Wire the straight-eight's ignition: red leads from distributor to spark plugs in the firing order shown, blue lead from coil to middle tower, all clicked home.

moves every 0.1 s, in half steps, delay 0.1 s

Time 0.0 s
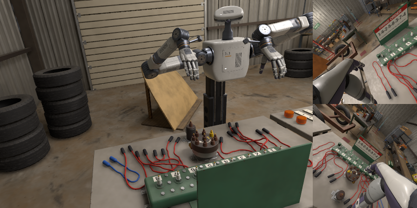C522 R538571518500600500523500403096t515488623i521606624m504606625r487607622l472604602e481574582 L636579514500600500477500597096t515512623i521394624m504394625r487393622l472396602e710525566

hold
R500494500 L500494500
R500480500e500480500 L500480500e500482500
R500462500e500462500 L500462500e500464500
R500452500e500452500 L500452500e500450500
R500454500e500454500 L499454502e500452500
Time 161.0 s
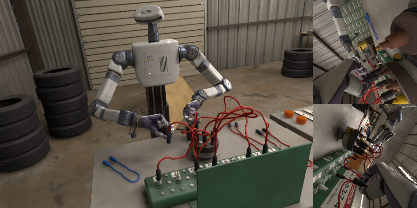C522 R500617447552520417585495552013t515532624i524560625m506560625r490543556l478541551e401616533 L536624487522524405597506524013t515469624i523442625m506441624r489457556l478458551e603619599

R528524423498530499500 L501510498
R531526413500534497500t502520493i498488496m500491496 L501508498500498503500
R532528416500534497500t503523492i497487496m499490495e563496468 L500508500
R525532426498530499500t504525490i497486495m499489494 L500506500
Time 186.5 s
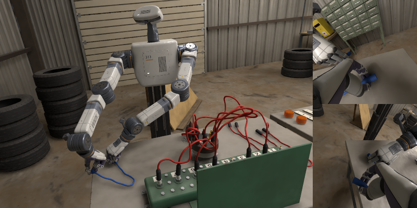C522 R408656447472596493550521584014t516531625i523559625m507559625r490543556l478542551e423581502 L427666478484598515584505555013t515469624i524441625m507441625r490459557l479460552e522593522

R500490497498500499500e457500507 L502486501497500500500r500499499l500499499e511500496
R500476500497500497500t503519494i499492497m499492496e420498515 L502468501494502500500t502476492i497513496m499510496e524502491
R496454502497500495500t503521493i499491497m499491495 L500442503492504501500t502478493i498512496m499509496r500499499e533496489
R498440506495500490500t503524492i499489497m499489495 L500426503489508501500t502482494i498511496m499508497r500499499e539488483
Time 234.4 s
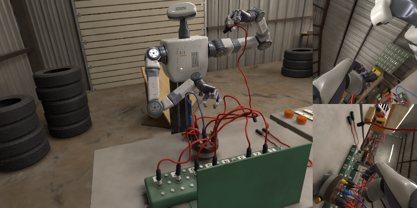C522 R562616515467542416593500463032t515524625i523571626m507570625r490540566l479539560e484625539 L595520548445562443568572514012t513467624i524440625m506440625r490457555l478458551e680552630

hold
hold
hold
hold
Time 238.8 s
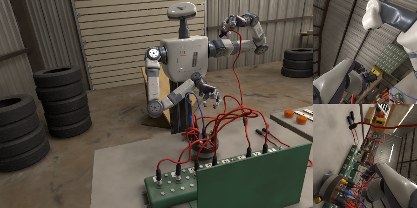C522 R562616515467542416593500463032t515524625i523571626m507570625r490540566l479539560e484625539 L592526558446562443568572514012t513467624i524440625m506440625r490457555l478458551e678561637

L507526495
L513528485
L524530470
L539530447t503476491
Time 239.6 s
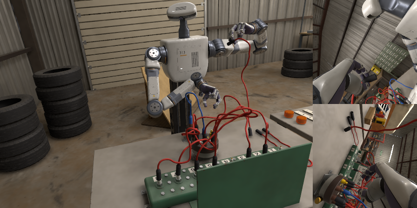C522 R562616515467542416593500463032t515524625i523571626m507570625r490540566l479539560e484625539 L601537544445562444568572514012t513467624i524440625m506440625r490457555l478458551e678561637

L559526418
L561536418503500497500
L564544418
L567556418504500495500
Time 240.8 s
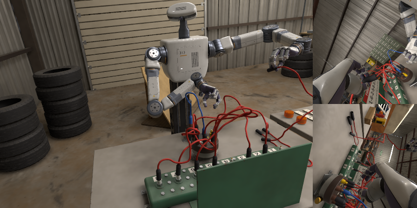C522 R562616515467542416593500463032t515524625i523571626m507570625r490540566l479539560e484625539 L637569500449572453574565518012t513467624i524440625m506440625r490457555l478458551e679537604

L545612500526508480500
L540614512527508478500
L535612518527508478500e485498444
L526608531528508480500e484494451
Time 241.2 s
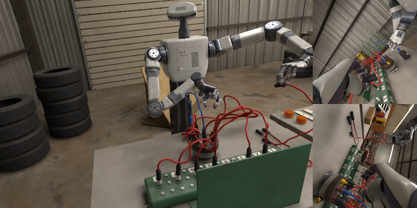C522 R562616515467542416593500463032t515524625i523571626m507570625r490540566l479539560e484625539 L647591499456584468582552523012t513467624i524440625m506440625r490457555l478458551e676534591

L515602540528508480500
L502594555526508480500
L493586563524508481500
L486580570524508481500
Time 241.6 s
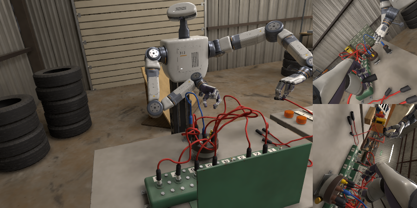C522 R562616515466542416593500463032t515524625i523571626m507570625r490540566l479539560e484625539 L651611507467593486589536527012t513467624i524440625m506440625r490457555l478458551e674533584

L482578572523508483500
L482578572523508483500
L483578570523508483500
L483578570523508483500
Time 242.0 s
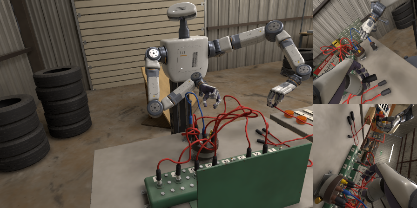C522 R562616515467542416593500463032t515524625i523571626m507570625r490540566l479539560e484625539 L648629523479598504595520526012t513467624i524440625m506440625r490457555l478458551e673533583

L483576568522508484500
L486560555519506487500
L490542539514504491500
L496522520
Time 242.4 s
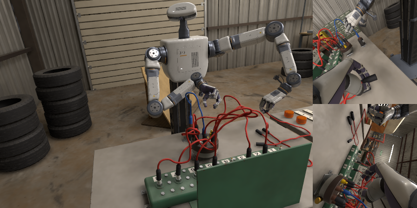C522 R562616515467542416593500463032t515524625i523571626m507570625r490540566l479539560e484625539 L646642535489598518597507523012t513467624i524441625m506440625r490457555l478458551e672534578

hold
hold
hold
B500501500
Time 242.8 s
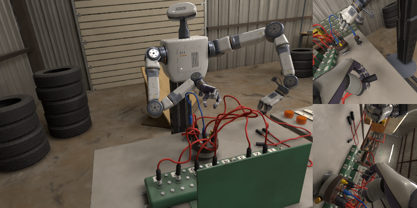C522 R562616515467542416593500463032t515524625i523571626m507570625r490540566l479539560e484625539 L646644537490598519597505523012t513467624i524441625m506440625r490457555l478458551e672534578

B500510500
B500524500
B500538500
B500542501
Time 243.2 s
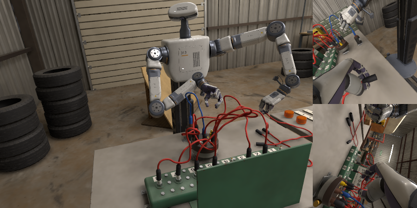C522 R566616516467542416593500463032t515524625i523571626m507570625r490540566l479539560e488625540 L651643538491598519597504523012t513467624i524441625m506440625r490457555l478458551e676534579

B500536501
B500520500
Lt502481494i498511496m500511495
Lt502483495i498510496m500510495
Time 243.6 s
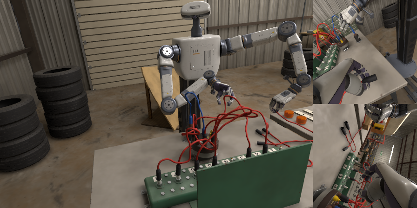C522 R582616520466542416593501463032t515524625i523571626m507570625r490540566l479539560e503625543 L666644542489598519597506523012t513467624i524441625m506440625r490457555l478458551e690534583

hold
Lm500509496
R510500504500500500500 Lt503481494i499508497
hold
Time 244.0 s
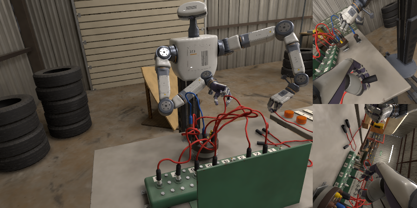C522 R579616519467542416593500463032t515524625i523571626m507570625r490540566l479539560e502625543 L664644541490598519597505523012t512468625i523442624m506440625r490457555l478458551e689534582

hold
hold
hold
hold
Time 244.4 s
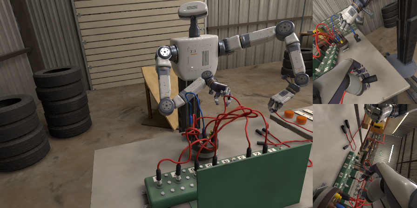C522 R579616519467542416593500463032t515524625i523571626m507570625r490540566l479539560e502625543 L663643541490598519597505523012t512468625i524442624m506440625r490457555l478458551e689534582

hold
R507504501503504497500t500496500i500504500m500504500 L502500501t505481494
R509508502505508491500 L497498503
R519514503510514485500
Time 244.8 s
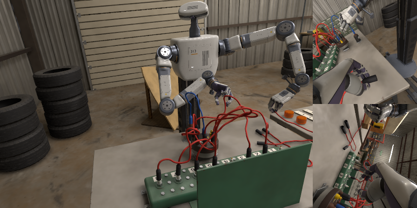C522 R580617520466544417592498461037t515521625i523574626m507573625r490540566l479539560e503626544 L664644542490598519597505523013t513468625i524442624m506440625r490457555l478458551e689534583

R526520504516520479500t500498500 L500498506
R534524506518524473500 L500498506
R534528506518526473500 L500498506
R534526506518526473500 L499496507
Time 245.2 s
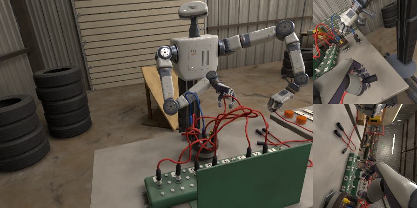C522 R585621521463556426586490450040t515519625i523575626m507574625r490540566l479539560e509628549 L663643542490598519597505523013t513468625i524442624m506440625r490457555l478458551e689534583

R533526505519524472500 L499496510
R533526505519524472500 L498496511
R533528505519526472500e536508532 L497496513
R534528504518526473500e535500518 L498494514
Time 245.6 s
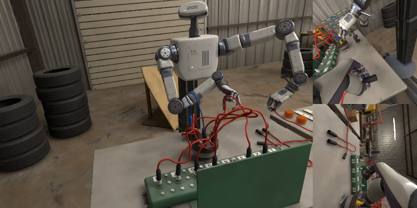C522 R591627522463571440574483434040t515519625i523575626m507574625r490540566l479539560e517631556 L663643544490598519597505523013t513468625i524442624m506440625r490457555l478458551e690533585

R534528501518526473500e530494502 L498494514
R534528495519524472500e528492495 L498494514
R532530491519524472500e524492491 L497494513
R533530487519524472500e522490490 L498494511
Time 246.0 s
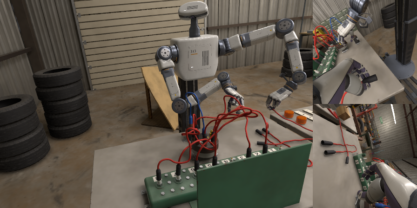C522 R598633522469584456558480421040t515519625i523575626m507574625r490540566l479539560e523631558 L663642547490598519597505523013t513468625i524442624m506440625r490457555l478458551e690531587

R534530482518526473500e521488489 L498494511
R537532474519526472500e520486486 L499494513
R536534465519526472500e517486480 L498494514
R535534454518524473500e514480469 L498494514
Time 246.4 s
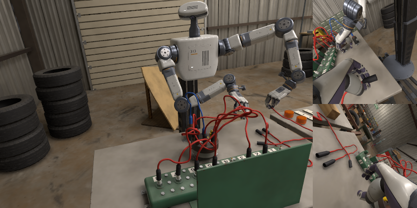C522 R605639519479593471539481410040t515519625i523575626m507574625r490540566l479539560e527629556 L663640549490598519597505523013t513468625i524442624m506440625r490457555l478458551e691530589

R535534445518522473500e512476460 L497496513
R534534440517522475500e510470453 L498494511
R533536438517522475500e510468453 L498496511
R534534437517522475500e511464454 L499496510
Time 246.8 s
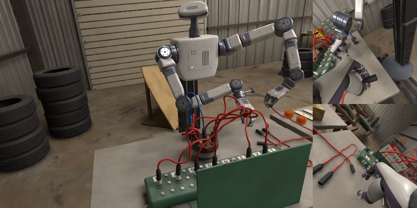C522 R613647507493599486520487403040t515519625i523575626m507574625r490540566l479539560e530623547 L662639552490598519597505523013t513468625i524442624m506440625r490457555l478458551e691529592

R534534437517522475500e513462455 L499498507
R533534438517522478500e514462457 L499498504
R532532440516520479500e514462459 L499498504
R525526450512516481500e511466467 L499498504
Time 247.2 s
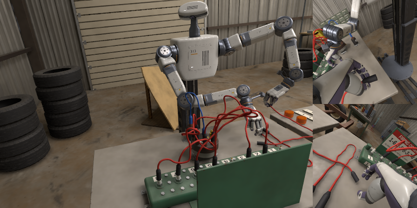C522 R619653497506600496506495400040t515519625i523575626m507574625r490540566l479539560e532617540 L662639553490598519597505523013t513468625i524442624m506440625r490457555l478458551e691528593

R518518465508512485500e507472474 L499498504
R509510484e502484486 Lt505480493
R502502494
hold
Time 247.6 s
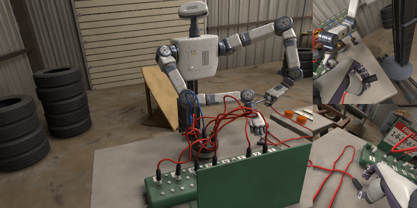C522 R622656491514599500499500400040t515519625i523575626m507574625r490540566l479539560e534612535 L662639554490598519597505523013t514468625i524441625m507440625r490457555l478458551e691528593

R500500500500500500500
R500500500
R502502501500502500500t500505499i500497499m500498499
R503506500500506500500t501513498i500493499m499494499r500500498l500500498e507494498
R507514498500514500500t500506499i500496499m499497499r500500499l500500499e518486497
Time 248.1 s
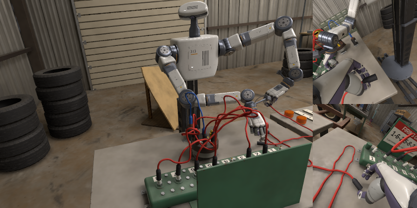C522 R622656491514599500498500400039t515520624i523574626m507574625r490540566l479539560e534612535 L662639554490598519597505523013t514468625i524441625m506440625r490457555l478458551e691528593

R510524495500522500500t501512498i500493499m500494499r500500498l500500498e530480497
R510530495500524500500t499494501i500502500m500502501r500500501l500500501e533478499
R508534497500520500500e528480498
R505532497500512500500m500503501e521484497
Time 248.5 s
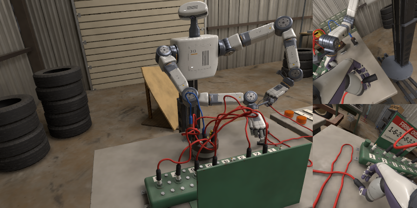C522 R623660491514599498487500401022t516531623i523567625m506568624r490540565l478539558e538609535 L662639554490598519597505523013t514468625i524441625m506440625r490457555l478458551e691528593

R503528500e513490498
R500520500e504494498 Lt503481493i498508497
hold
hold
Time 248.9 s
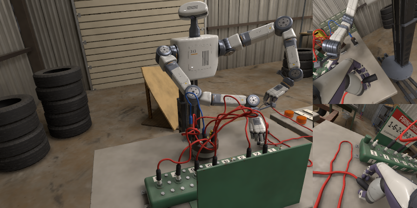C522 R624665490514599497481500402034t515522624i523571625m506571625r490540566l478539560e541606534 L662639554490598519597505523013t514468625i524441625m506440625r490457555l478458551e691528593

hold
Rt500505500i500497500m500495500
hold
Rt500505500i500496500
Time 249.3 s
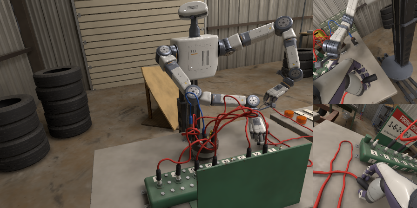C522 R624666490514599497481500402030t515524624i523570625m506569625r490540566l478539560e541606534 L662639554490598519597505523013t514468624i524441625m506440625r490457555l478458551e691528593

R500502500t500504500i500497500m500495500
Rt500504500i500497500
Rt500504500i500497500m500496500
Rt500504500i500497500m500496500
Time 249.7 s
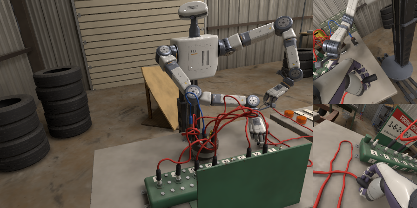C522 R624666490514599497481500402020t515530624i523566625m506564625r490540566l478539560e541606534 L662639554490598519597505523013t514468624i524441625m506440625r490457555l478458551e691528593

Rt500504500i500497500m500496500
Rt500499500i500501500m500496500 Lt502481494
Rt501504499i500499500m500499500
Rt501511497i500496499m500497499r500501498l501500498
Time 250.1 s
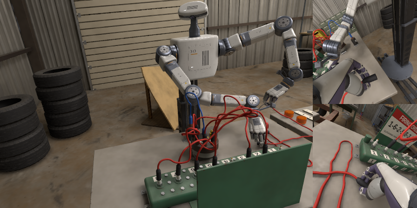C522 R624666490514599497481500402018t515530625i523565625m506561625r490540566l478539560e541606534 L662639554490598519597505523013t514468624i524441625m506440625r490457555l478458551e691528593

Rt502518494i499493498m499495497r500500497
Ri499493498m499494497l501500497
Rt501516495i499492498m499492497r500500497e500494494
Rm500492497r500500497l501500497
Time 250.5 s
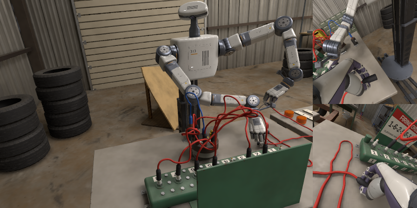C522 R624666490514599497481500402014t515534624i523564625m506561625r490540563l479539557e541606534 L662639554490598519597505523013t514468624i524441625m506440625r490457555l478458551e691528593

Rr500500497e499488489
Rr500500497l500500498
Rr500500497l500500498e501488490
hold
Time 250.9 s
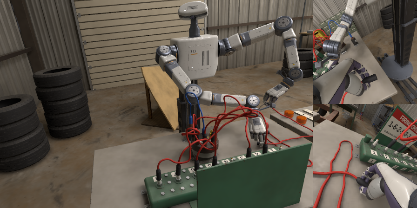C522 R624666490514599497481500402014t515533624i524564625m506561625r490540560l479539554e541604532 L662639554490598519597505523013t514468624i524441625m506440625r490457555l478458551e691528593

Rr500501498l500501498
hold
hold
R495490512500504500500r499501499l500501499 L503500497
R487476526500508500500e489490485 L502500494
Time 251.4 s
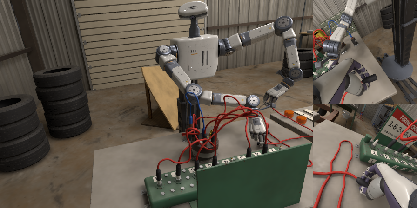C522 R624666490514599497481500402014t515533624i524564625m506561625r491541557l479540552e541603532 L662639554490598519597505523013t514468624i524441625m506440625r490457555l478458551e691528593

R478464552500516500500e483488480 L504500490
R468458576500524500500r500502499l500501499e482498487 L502498486
R458472599500530500500e485522508 L503500484
R453488611500534500500e489536525 L505500483
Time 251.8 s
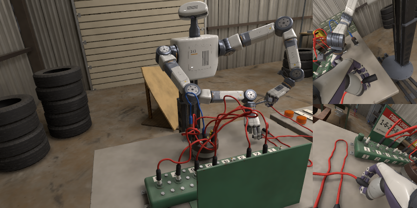C522 R620659501514599495470500405014t515533624i524564625m506561625r490542556l478541551e538602529 L662639552490598519597505523013t513468624i524441625m506440625r490457555l478458551e691528592

R451502616502536501500e494544537 L505500483
R452504615502536501500e498546541 L506500481
R460502606503532500500e508518521 L505500483
R465502594501530498500e526464480 L505500486
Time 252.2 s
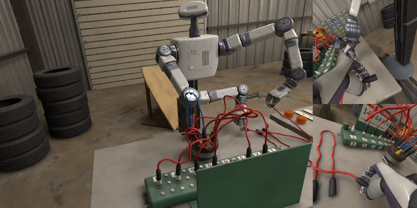C522 R611659522512599493449500414014t515533624i524564625m506561625r490543556l478542551e536610535 L663639548490598519597505523013t513468624i524441625m506440625r490457555l478458551e691529590

R467506580500526500500e537432461 L503498484
R465518570500524503500e537444474 L505500486
R470528561502520504500e527478500 L503502487
R480532549502516501500e516500512 L504500490
